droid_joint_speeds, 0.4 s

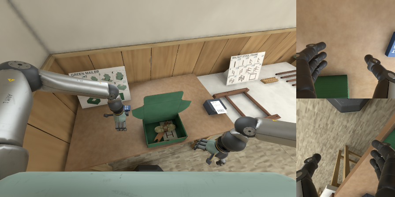R joints 84 80 -123 138 -62 -28 95, 253 -337 884, -1 0 -100, 71 71 -1, 109, tips 0 -65 145, 23 62 146, 0 62 147, -23 63 147. L joints 91 32 -125 106 -57 -8 -17, 456 177 862, 0 1 -100, 100 3 0, 83, tips 0 51 145, 23 -49 147, 0 -49 147, -23 -49 146. Torso joints 828. Base. Head 0 52. Camera 130 -1 1548, 62 0 -78, 0 -100 0

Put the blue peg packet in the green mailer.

[0.00, 0.00, 0.00, 0.00, 0.00, 0.00, 0.00, 0.13, 0.000, 0.000, 0.000, 0.000, 0.000, 0.000, 0.000, 0.000, 0.000, 0.000, 0.000, 0.000, -0.03, -0.21, 0.06, -0.86, -0.01, 0.45, -0.45, 0.33, 0.000, 0.000, 0.000, 0.000, 0.000, 0.000, 0.000, 0.000, 0.000, 0.000, 0.000, 0.000, 0.000, 0.000, 0.000, 0.000, 0.00, 0.00]
